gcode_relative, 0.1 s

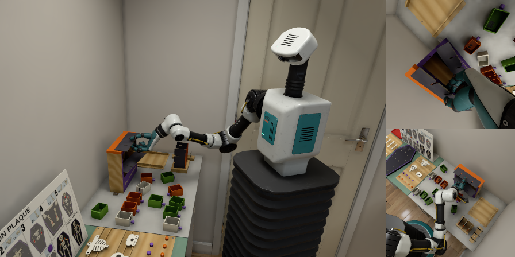R 532 -429 229, 97 -23 -1, -1 1 -100, 16, tips 15 31 125, 24 62 125, 6 62 125, -10 40 66, -21 39 60. Base. Camera 666 820 831, -31 -87 -39, -95 31 5

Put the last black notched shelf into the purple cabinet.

G91 G1 X0.0 Y0.0 Z0.0 A0.0 B0.0 C0.0 S10.9
M100 (thumb) 0.1 6.0 0.0
M100 (index) -0.2 -4.4 0.4
M100 (middle) -0.5 -3.9 0.1
